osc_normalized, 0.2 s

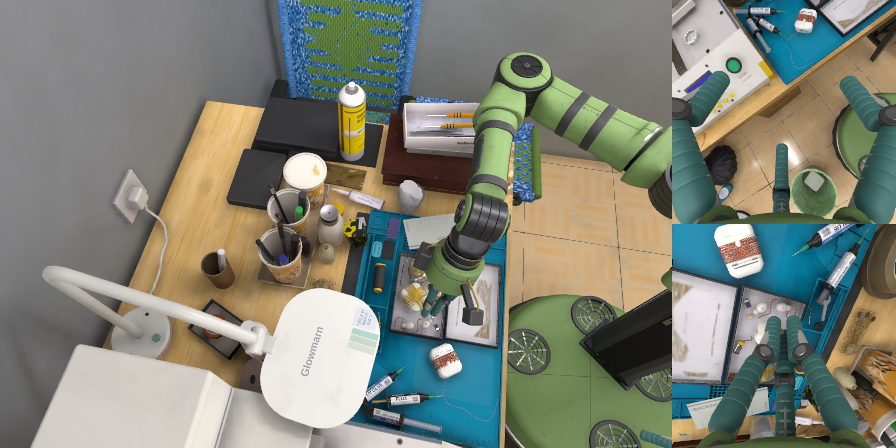R 441 -337 116, 37 11 -92, 93 6 37, 8. L 417 11 220, 28 -72 -63, -88 -45 13, 102. Camera 712 -207 949, -25 -39 -88, -81 59 -3

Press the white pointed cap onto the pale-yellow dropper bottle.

[0.032, -0.124, 0.023, -0.056, 0.027, -0.214, 0.86, 0.000, 0.000, 0.000, 0.000, 0.000, 0.000, -1.00]
